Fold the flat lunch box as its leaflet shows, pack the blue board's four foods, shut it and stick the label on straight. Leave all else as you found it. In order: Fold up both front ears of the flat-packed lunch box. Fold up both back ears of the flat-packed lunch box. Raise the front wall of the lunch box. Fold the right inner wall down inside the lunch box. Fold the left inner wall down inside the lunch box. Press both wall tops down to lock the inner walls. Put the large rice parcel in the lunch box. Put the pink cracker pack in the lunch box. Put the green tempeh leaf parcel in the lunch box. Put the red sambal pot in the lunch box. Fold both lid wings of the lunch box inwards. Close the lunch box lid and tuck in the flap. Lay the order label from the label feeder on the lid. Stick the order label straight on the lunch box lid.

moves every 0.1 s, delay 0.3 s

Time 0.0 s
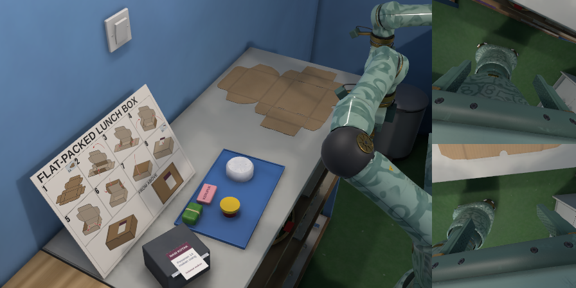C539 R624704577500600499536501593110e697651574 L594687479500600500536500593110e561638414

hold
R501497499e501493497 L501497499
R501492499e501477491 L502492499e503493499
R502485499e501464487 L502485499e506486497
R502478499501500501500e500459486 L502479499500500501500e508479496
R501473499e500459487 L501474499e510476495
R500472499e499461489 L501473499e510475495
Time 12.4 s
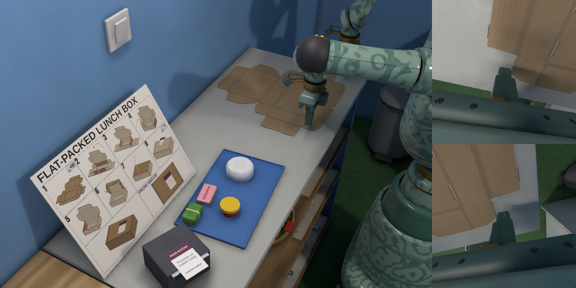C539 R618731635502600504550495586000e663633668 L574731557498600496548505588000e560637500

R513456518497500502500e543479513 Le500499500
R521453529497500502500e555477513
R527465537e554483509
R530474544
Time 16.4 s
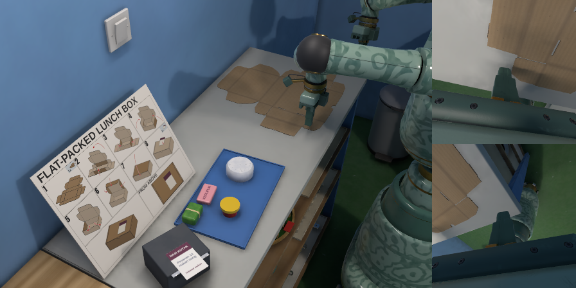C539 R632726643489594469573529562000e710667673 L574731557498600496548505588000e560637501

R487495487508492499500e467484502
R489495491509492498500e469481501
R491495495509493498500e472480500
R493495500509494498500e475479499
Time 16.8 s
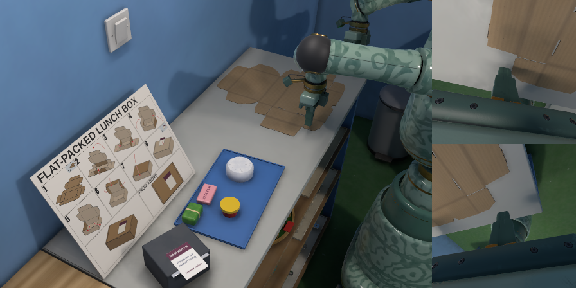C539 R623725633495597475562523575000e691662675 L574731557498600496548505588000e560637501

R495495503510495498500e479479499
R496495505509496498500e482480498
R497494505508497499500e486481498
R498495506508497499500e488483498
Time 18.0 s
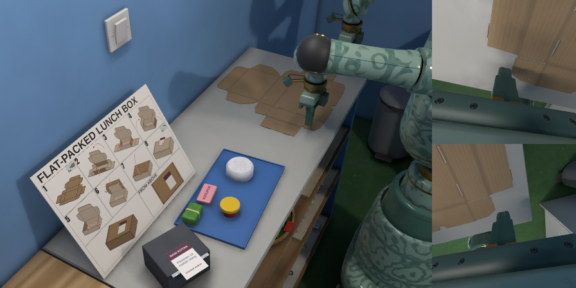C539 R618721635503600504550495586000e674645673 L574731557498600496548505588000e560637501

R500514499
R501527498
R501528498
R501520499500499501500
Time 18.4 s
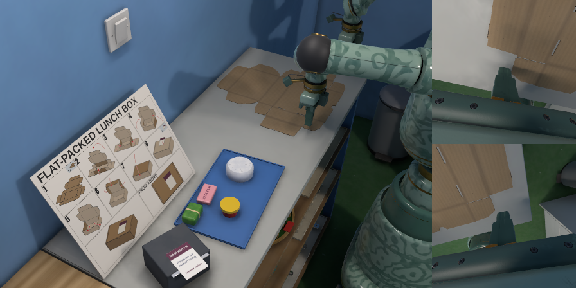C539 R618721635503600505550495586000e673646673 L574731557498600496548505588000e560637501

R501510499
hold
hold
hold
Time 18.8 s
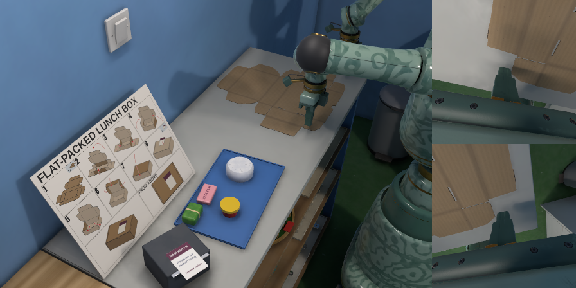C539 R618731635503600505550495587000e672651672 L574731557498600496548505588000e560637501

hold
R498514498 L500512500500499500500
R497527496500499500500 L499523501499498500500
R497526496 L500524501
R498516498500499500500 L501516501500500501500
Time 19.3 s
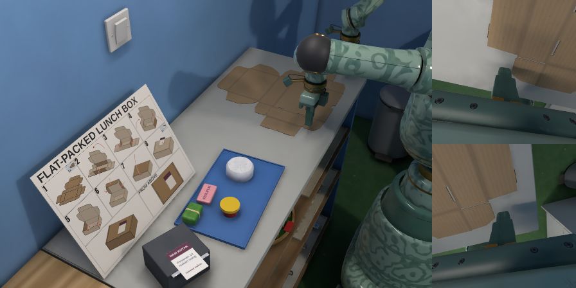C539 R618732634502600505550495587000e672651672 L574731557498600496548505588000e560637501

R500507499 L501508500
R501505499
hold
hold
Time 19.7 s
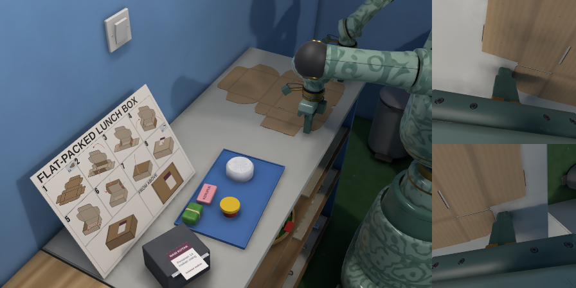C539 R617740633502600505549495587000e669656671 L574739557497600495546506588000e560643504

R499503496 L502502503
R498502494 L504501505
R497501493 L504501507
R497501494 L503501505
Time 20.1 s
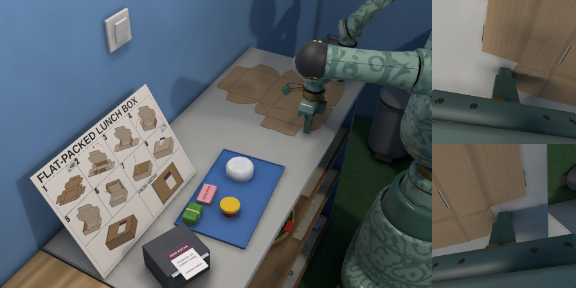C539 R617740633502600505548495587000e670657671 L574739557497600495546506588000e560643504

R497500495 L501500503
R498497497 L501497502
R498493497 L501493502
R498489496 L502489503
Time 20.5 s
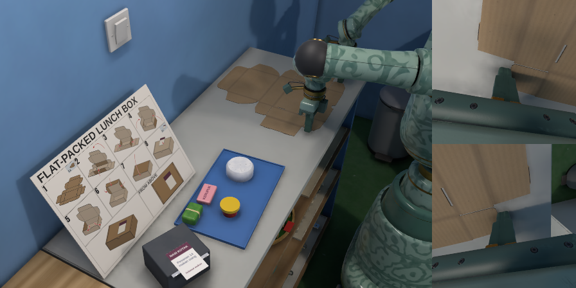C539 R616740632503600505548494587000e668657670 L575739559497600495546506588000e560643506

R498486495 L503487503
R498486494 L503486504
R498487494 L503487505
R497488494 L503488506
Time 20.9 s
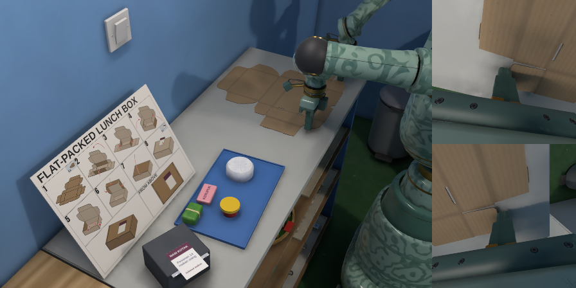C539 R616737631503600505548494587000e667654670 L575736559496600494547507588000e560640505

R498490496 L503489504
R499492498499500501540 L502492502501500499540
R498498495497500502500 L503498505503500498500
R493504487494501503540 L507504513506499497540
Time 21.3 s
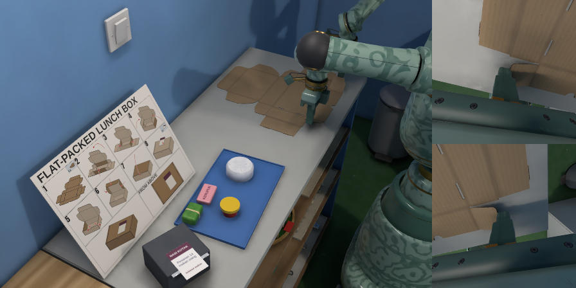C539 R615732630503600505548494587000e667652670 L576731561497600494547506588000e561638506

R491510486494500503530 L507510515507499497531
R491512485494500504500 L508512515507500497500
R495509489 L507509510
hold
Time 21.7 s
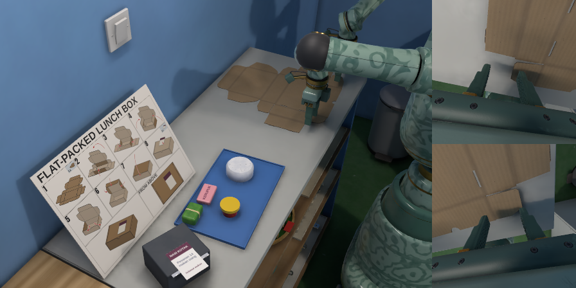C539 R613733627500600500549500587068e667653670 L577731564500600499546501589063e560638505

hold
hold
hold
hold
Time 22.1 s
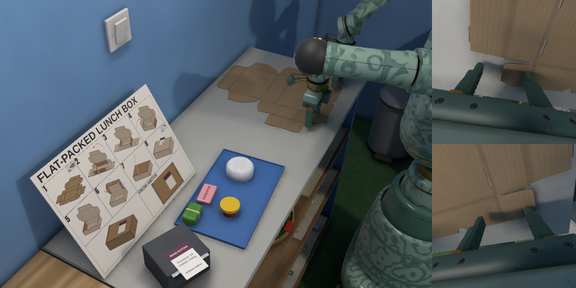C539 R611736623498600496549505587070e666656670 L579734568502600504547496588070e560642506

R500497512499496500500 L508496512500496499500
R499495523499493500500 L514494522500493499500
R501500522500494500500 L511500516
R502508513 L503508503
R501513502 L499513498501500500500
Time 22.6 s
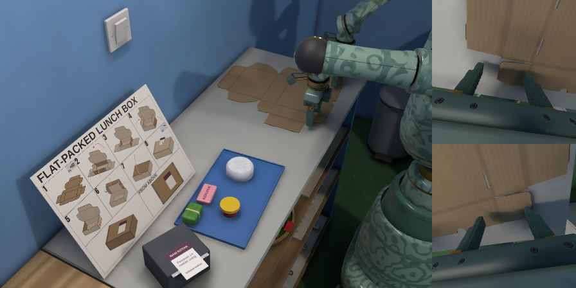C539 R611735628498600495544506590070e669655671 L582733572503600504542495591070e561641511

R498513496 L501513502
R498509494 L504509505
R498502494499500501500 L504502506
R498492493498500501500 L503492506502500499500
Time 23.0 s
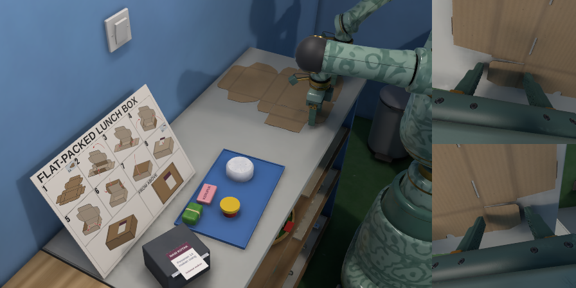C539 R611738631498600495542505591070e670657671 L583737573502600505541495591070e561644512

R497483492496500502500 L503483507504500498500
R496477490492500504500 L504476509508500497500
R495475488488500506492 L505475511512500495492
R494476487485500507500 L506477512515500493500
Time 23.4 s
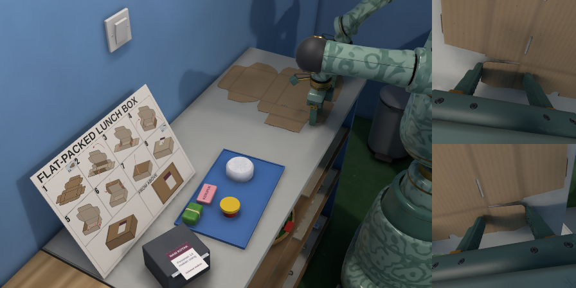C539 R610738629497600494542507590071e669658670 L584736575503600506541493591071e562645514

R494479486483500508488 L507480514517499492486
R493486484484500508500 L508487516516500493500
R491493483487500507488 L508494518514500494488
R491502483492500504500 L508502518508500496500
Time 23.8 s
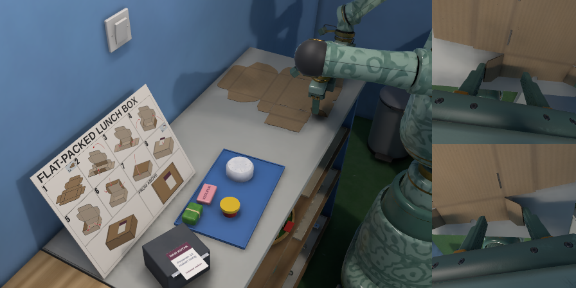C539 R608728624489597476541526588051e674656673 L586727580511597523540474588052e560643506

R492509483497500501491 L508508516503500498491
R493513484 L508513515
R494515485 L507515514
R495516488 L506516511
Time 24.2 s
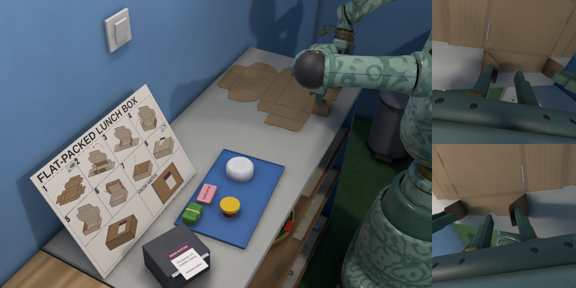C539 R605727617482591461538542582030e677659673 L589725587518591538537458583030e559648502

R496515492 L504515508
R499513495 L503514504
R499511497 L501511502
R500507498 L501507501
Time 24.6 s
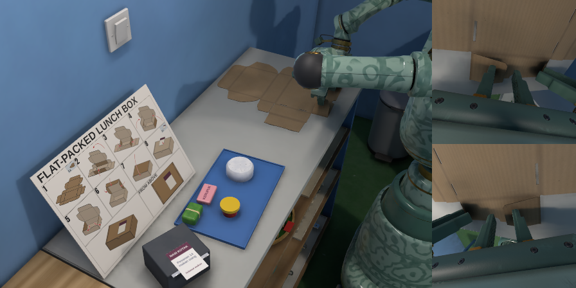C539 R602734611483591461538542582030e671664670 L592732593518591538537458583030e561654509

R500502500501501501500 L500502500500500501500
R502495502504501503500 L499495498499499506500
R504487506510502506500 L498487494498498512500
R507485512519504511500 L495484487496496522500
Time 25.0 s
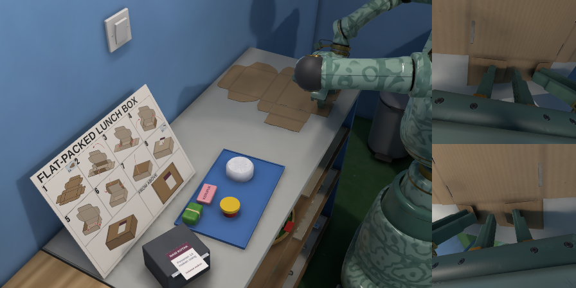C539 R602736610482591462538542582030e670666669 L592735594517591538537458583030e562656510

R510488516526506515500 L493487482495494530500
R511495519529507516500 L491493481495494533500
R509498521529506517492 L490498481495494533492e513493535
R506499521525505515500 L488499481495495529500e510508526
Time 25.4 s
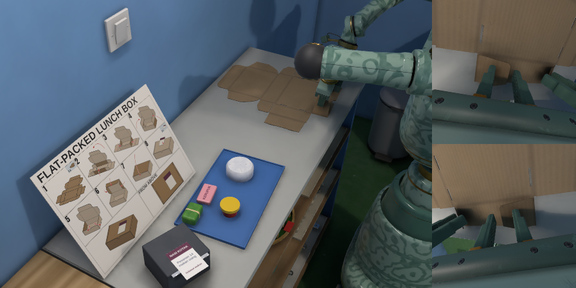C539 R604732615467593486538526589030e673662671 L590730589489594533542474587030e562646516

R504498520520504512493 L488497483496496523486e506517514
R502498512511503507500 L492497490498498514500e503516505
R501499503505502502484 L498499497499499506484e501512501
hold
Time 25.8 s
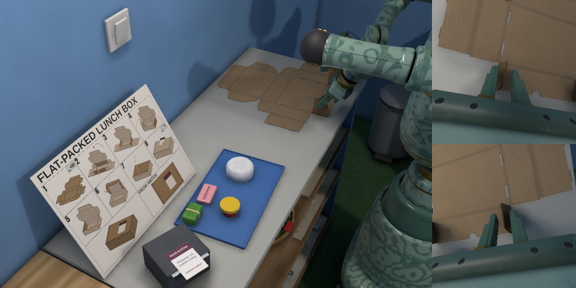C539 R607731623448583521541503591016e674666671 L586730581451583525542497591016e566648526

R500500500
R500500501500500500500 L499500499
hold
hold
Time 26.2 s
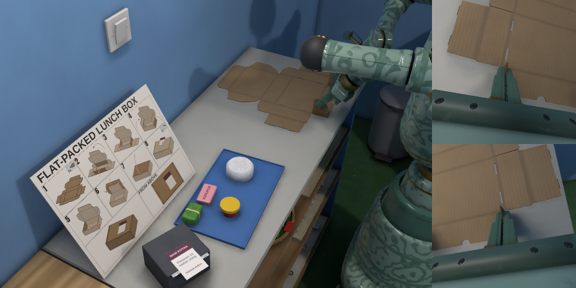C539 R607731624447581525542500591001e674667670 L585729581447581525542499591001e566651526

R498500501497500492500e493489500 L497500500496499493500
R494500502493500485500 L495499501492499485500
R491500504490501478500 L492499502489499478500
R491500505488501473500 L491500503487499474500
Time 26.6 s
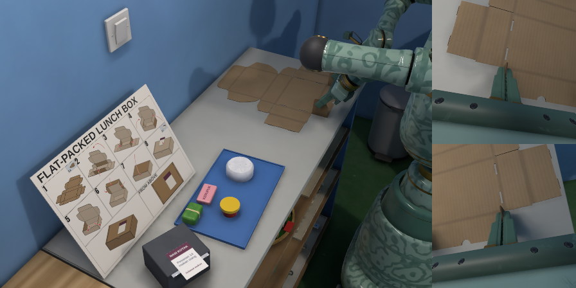C539 R607731624447581524542501591001e674667670 L585729581447581525542500591001e566651526

R490502505486501471500 L490501504486499471500
R489503506486501470500 L489502504485499469500
R488505506486501470500 L488504505486499469500e501517502
R488506506486500470500 L488506505486499469500e506523513
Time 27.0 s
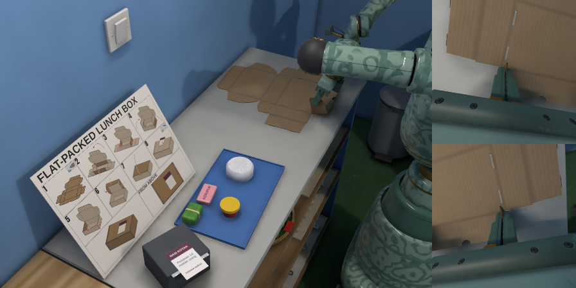C539 R603730626477597510542500591001e667658670 L582728582476597510542500591001e563648519

R490508505486500470500 L489507505486499469500
R490509505487500471500 L490508505486499471500
R492509504489500476500 L493507504489499476500
R494508503491500481500 L494506503492499482500e523526531
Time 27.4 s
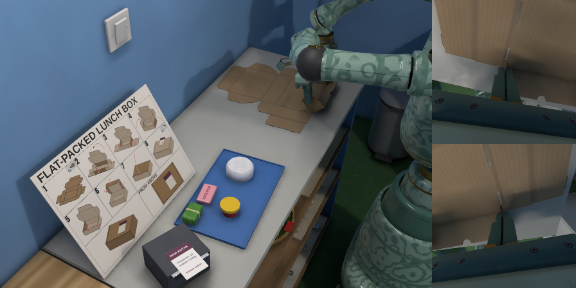C539 R599731628521597489542501591001e654655663 L578729584521597490541500591001e564654519

R496507502493500485539 L496505503494499487539e527525531
R498506501496500491500e483520467 L498504502497499492500
hold
hold
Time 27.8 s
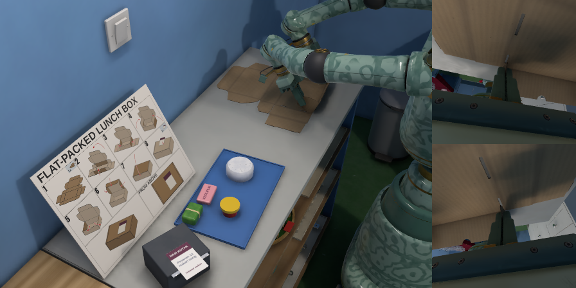C539 R596733629553581475543501590001e637661646 L575732586553582477541499591004e572664533

R499498501501500502500 L499498500500500502500
R489487509506500511500e512488524 L486488502504501511500e484489483
R478475519511500522494e524477541 L471475504509501522494e472477468
R473470527514500528500 L462471503512500527500
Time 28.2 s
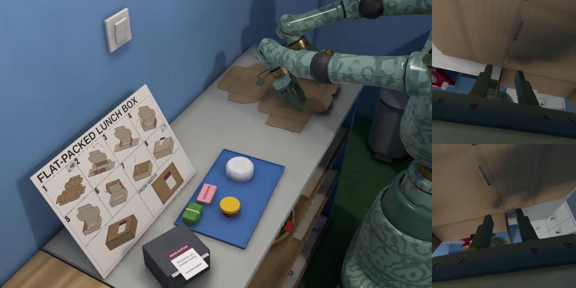C539 R596734629557578473543501590040e632667638 L574732586557579476540499592040e578668539

R474476531514500527481 L459477500511500527481
R477490537512500522500 L456490494508500523500
R479501543511500518485 L454501490506501519485
R483513542510500514500 L457512487504501516500
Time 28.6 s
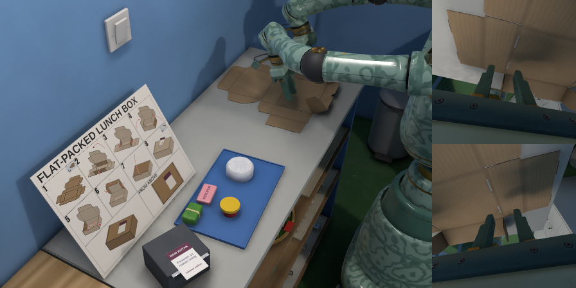C539 R587725638530594486543500590019e640659650 L562723587530594486541500591019e569661528

R486519537509500511500 L463519486503500514500
R492523525506500507500 L476522489502500509500
R498523513 L489522493
R501516505 L497515497
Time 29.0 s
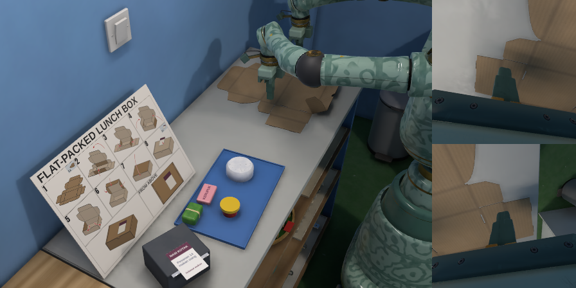C539 R578727654506600501543497590000e646658657 L544725583503600494541504591000e564658519

L500506499
hold
hold
hold
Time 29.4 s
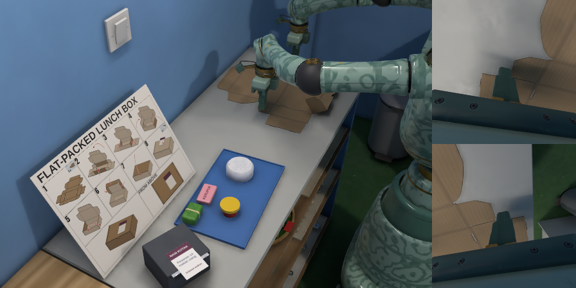C539 R576734660502600504543495590000e647663656 L539732580498600495541505591000e564662517

hold
R499508499500499500500 L501508499
R497516499500498500500 L501516499500499500500
R497518499 L501518500
R499514499 L501514501
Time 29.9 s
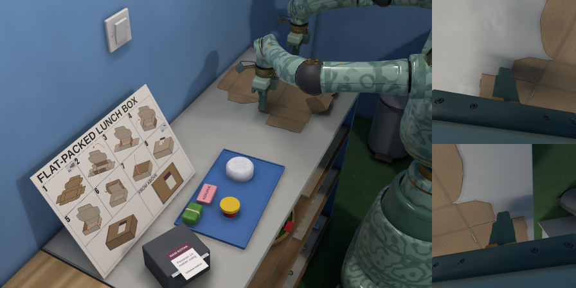C539 R576734660502600504543495590000e646664655 L539732580498600495541505591000e565663517

R501508499 L501507500
hold
hold
R499502496 L502502502
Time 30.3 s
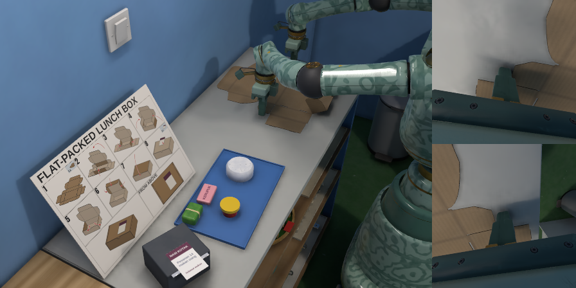C539 R575741659502600504541495591000e645667653 L539739581498600495540506591000e566666518

R498502494 L503502505
R497502492 L504502506
R497501493 L504501506
R498500495 L503500504
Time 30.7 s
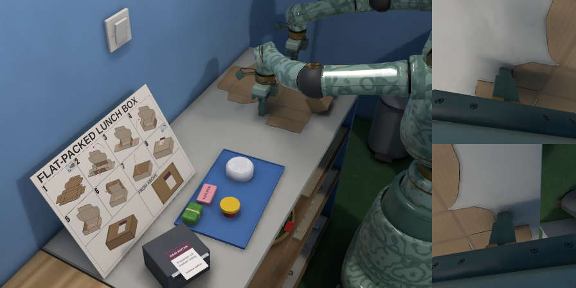C539 R575740659502600505541495591000e645667653 L539739581497600495540506592000e566666518

R499498497 L502498502
R499493497 L502494503
R499489496 L502489503
R499486495 L503486504
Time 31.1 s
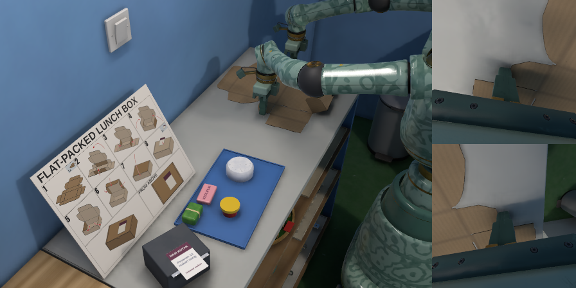C539 R575740658502600505541495591000e644667652 L540739582497600494540506592000e567666520

R498486494 L503486504
R497487494 L503487505
R497488494 L503488505
R498489495 L502489504
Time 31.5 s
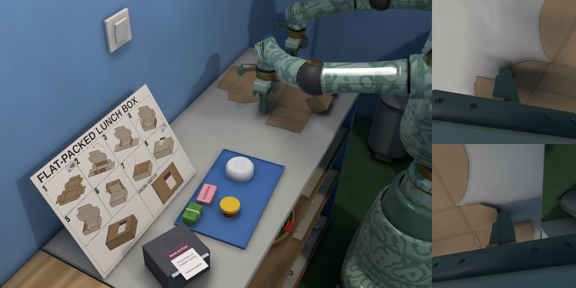C539 R575737657502600505541494591000e644665653 L540735583497600494540506591000e566665520

R499492497499500500540 L502492502501500500540
R498497494497500501500 L503497505504500499500
R494504485494500503540 L508504513507500497540
R492512485494500503530 L506512516506500497530
